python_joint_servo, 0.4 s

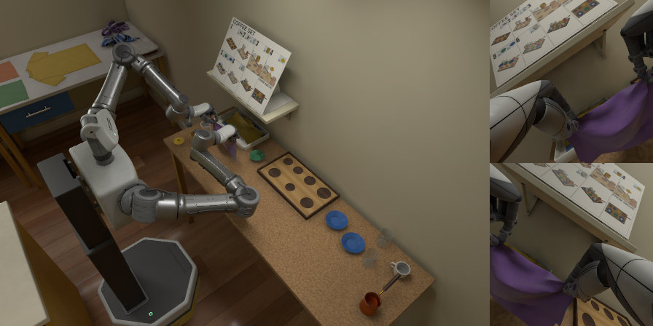R joints 66 38 -66 127 10 -98 89, 637 -30 175, 47 7 -88, 88 -1 47, 0, tips 17 40 135, 18 54 135, 7 48 68, -12 47 61. L joints 116 61 -112 125 -149 60 -65, 642 143 173, 46 -9 -88, -88 4 -47, 0, tips 17 -41 133, 19 -57 134, 7 -49 68, -11 -47 60. Torso joints 651. Base. Camera -72 -1060 1360, 41 54 -74, 79 -61 -1
right.servo_j([1.143, 0.669, -1.160, 2.218, 0.182, -1.703, 1.557])
right.gripper.move(0.000)
right.move_thumb(0.017, 0.040, 0.135)
right.move_index(0.018, 0.054, 0.135)
right.move_middle(0.007, 0.048, 0.068)
right.move_ring(-0.012, 0.047, 0.061)
left.servo_j([2.020, 1.063, -1.957, 2.176, -2.602, 1.041, -1.131])
left.gripper.move(0.000)
left.move_thumb(0.017, -0.041, 0.133)
left.move_index(0.019, -0.057, 0.134)
left.move_middle(0.007, -0.049, 0.068)
left.move_ring(-0.011, -0.047, 0.060)
torso.move(0.651)
base.move(0.000, 0.000, 0.000)

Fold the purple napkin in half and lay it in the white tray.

right.move_thumb(0.019, 0.059, 0.129)
right.move_index(0.021, 0.038, 0.129)
right.move_ring(-0.011, 0.046, 0.061)
left.move_thumb(0.018, -0.052, 0.129)
left.move_index(0.020, -0.047, 0.130)
left.move_ring(-0.011, -0.046, 0.061)
